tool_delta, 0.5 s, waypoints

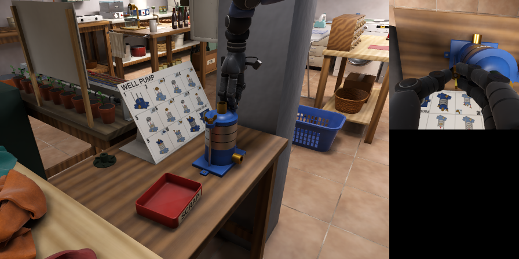R 129 356 892, 0 100 1, -57 0 -82, 5, tips 0 -15 177, 15 10 178, -15 14 178. Base. Camera 554, 0 46 89, 100 1 0

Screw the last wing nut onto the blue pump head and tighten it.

R502501499500500543495t500527486i500483492m500475488 B500500500
